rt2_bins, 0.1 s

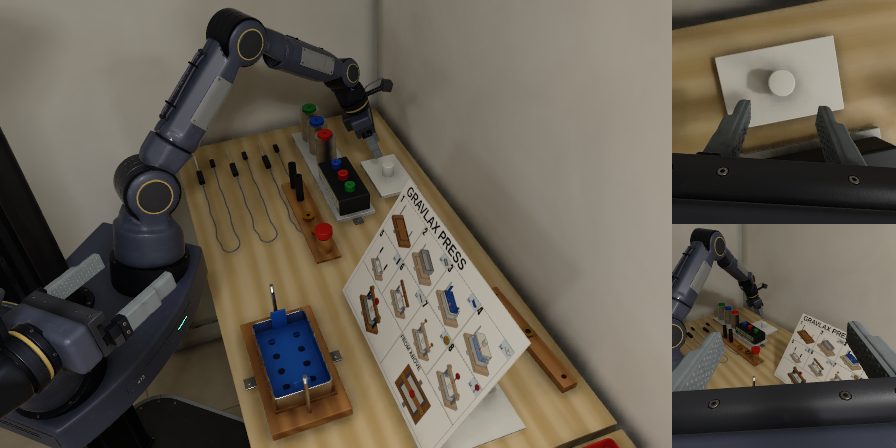R 357 -174 497, 14 99 -7, 97 -13 19, 110. L 370 693 107, 33 15 -93, 41 -91 0, 58. Base. Camera 774 -526 993, -30 68 -67, 93 36 -5

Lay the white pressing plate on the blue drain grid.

0 128 128 128 128 128 128 0 129 129 128 128 127 129 120 128 128 128
